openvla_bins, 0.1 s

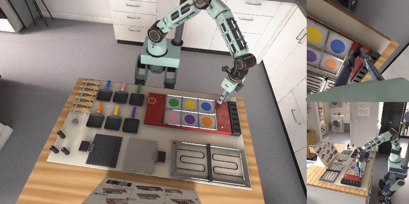R 392 -15 1010, -4 57 82, 81 -47 36, 20. Base. Camera 892, 4 -57 -82

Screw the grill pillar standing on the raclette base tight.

128 128 128 128 128 128 66 128 128 128
